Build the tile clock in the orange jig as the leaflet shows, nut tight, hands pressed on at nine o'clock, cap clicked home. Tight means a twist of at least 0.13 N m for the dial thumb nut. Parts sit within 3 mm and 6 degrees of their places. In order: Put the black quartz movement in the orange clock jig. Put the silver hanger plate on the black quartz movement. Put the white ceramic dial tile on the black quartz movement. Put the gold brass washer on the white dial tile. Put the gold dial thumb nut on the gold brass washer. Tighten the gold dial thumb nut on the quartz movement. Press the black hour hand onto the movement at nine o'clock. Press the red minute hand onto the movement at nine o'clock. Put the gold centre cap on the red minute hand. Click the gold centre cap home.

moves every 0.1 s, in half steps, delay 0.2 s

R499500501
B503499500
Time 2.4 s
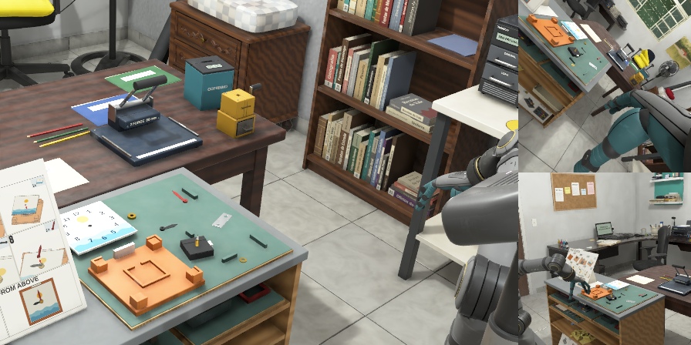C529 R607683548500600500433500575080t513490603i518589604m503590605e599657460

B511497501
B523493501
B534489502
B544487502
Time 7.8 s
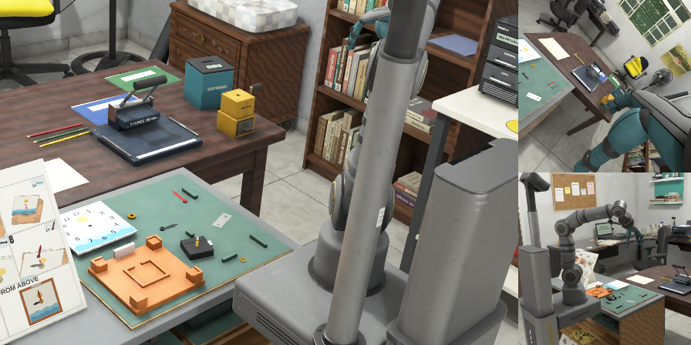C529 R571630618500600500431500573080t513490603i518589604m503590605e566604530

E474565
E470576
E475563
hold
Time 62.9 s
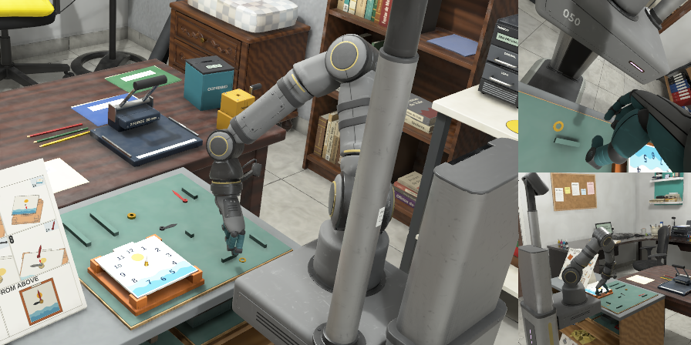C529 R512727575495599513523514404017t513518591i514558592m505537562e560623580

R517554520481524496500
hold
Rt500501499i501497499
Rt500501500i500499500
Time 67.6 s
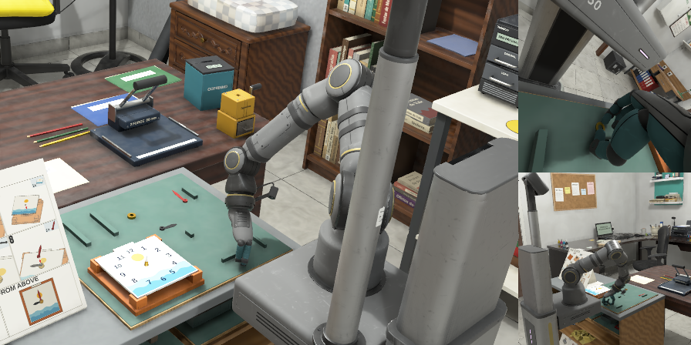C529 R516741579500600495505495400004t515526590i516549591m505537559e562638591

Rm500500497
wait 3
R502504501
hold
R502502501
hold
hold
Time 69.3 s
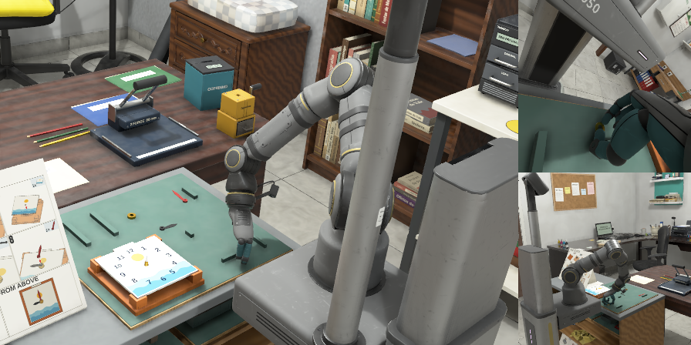C529 R516739579500600496505496400004t515526590i516549591m505537555e563636590

R439426471503500500500
R409436458
R386458449
R372476443503500500500
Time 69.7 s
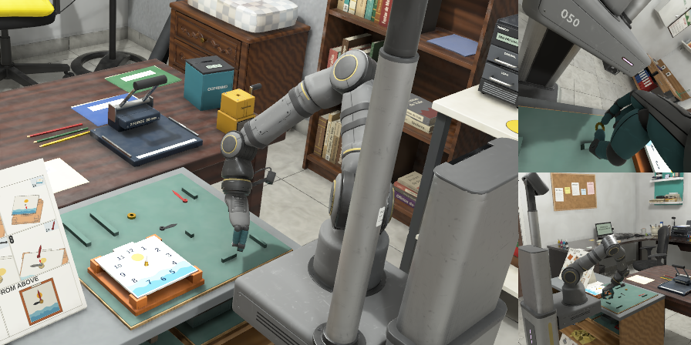C529 R510728576500600497505497400004t515526590i516549591m505537555e560630586

R366490439
R364496437
R366498436502500501500
R372500441503500502500
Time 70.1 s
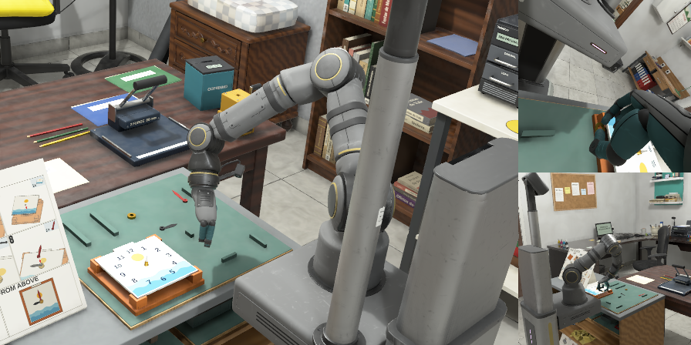C529 R491724568501600498505498400004t515526590i516549591m505537555e546633586

R390506449
R416510462
R448510476
hold
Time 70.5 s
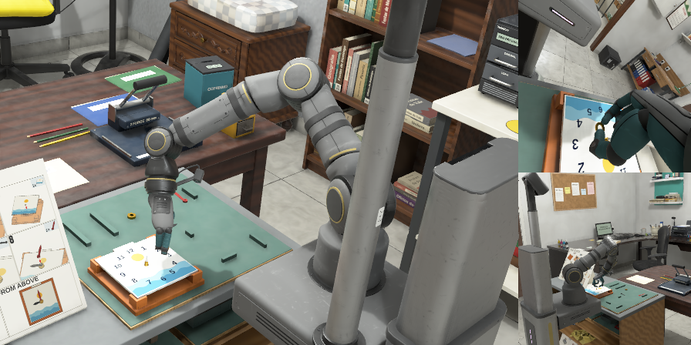C529 R471725559501600500506500400004t515526590i516549591m505537555e532639583

hold
hold
hold
hold
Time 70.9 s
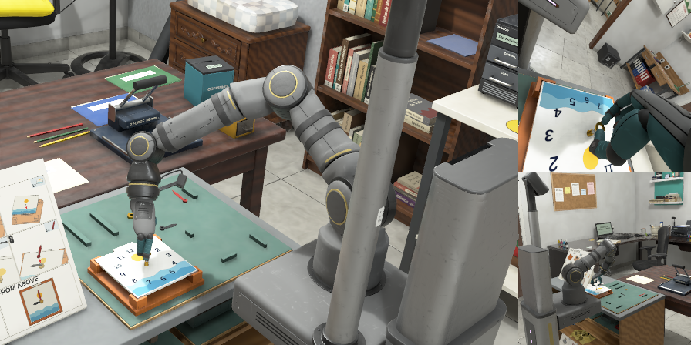C529 R466726556500600500505500400004t515526590i516549591m505537555e530641582

hold
hold
R503498502
hold
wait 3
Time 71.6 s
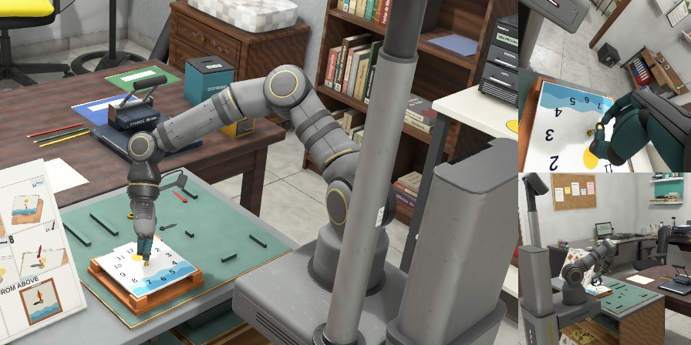C529 R467726557500600500505500400004t515526590i516549591m505537555e530641582

R499502502
R497504500
R498510499
R500512500
R502514501
R502514501
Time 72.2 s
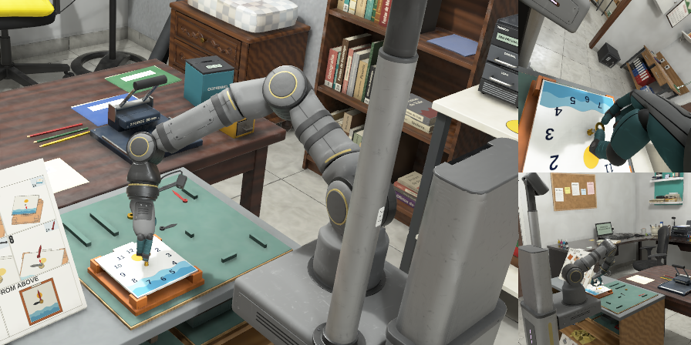C529 R466727557500600500505500400004t515526590i516549591m505537555e530641582

R500514500
R500514500
R499514502
R500514503
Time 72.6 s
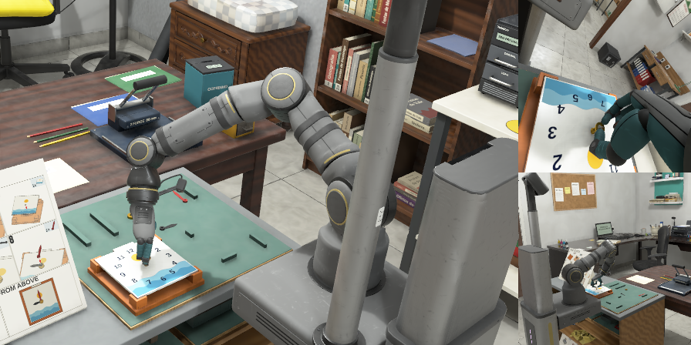C529 R466729557500600500505500400004t515526590i516549591m505537555e529643583

R502514501
R502516501
R502514501
hold
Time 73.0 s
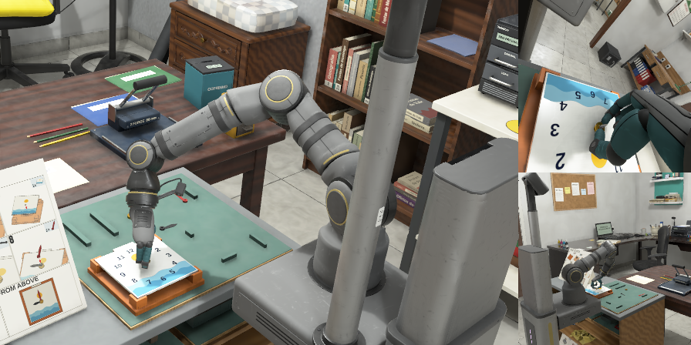C529 R466731557500600500505500400004t515526590i516549592m505537555e528644583

hold
R502498501
hold
hold
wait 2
